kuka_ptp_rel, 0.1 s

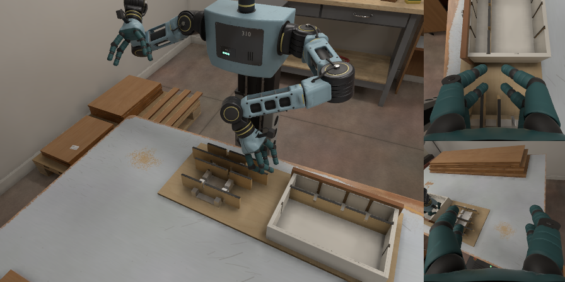R joints 16 60 28 140 -96 88 -61, 424 -259 399, 74 38 -56, 35 -92 -17, 112, tips 19 -66 131, 19 66 131, -19 66 131, -19 -66 131. L joints 92 41 -104 103 -107 109 61, 459 272 149, -1 57 -82, 100 0 -1, 21, tips 19 19 130, 19 -19 131, -19 -19 131, -19 19 131. Torso joints 787. Base. Camera 1124 490 871, -63 -40 -66, -50 87 -5

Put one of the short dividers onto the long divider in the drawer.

R: PTP_REL {A1 0.08, A2 0.09, A3 -0.03, A4 -0.04, A5 0.07, A6 -0.01, A7 0.04}
L: PTP_REL {A1 2.18, A2 -3.72, A3 -1.97, A4 -1.49, A5 3.36, A6 -2.51, A7 2.07}
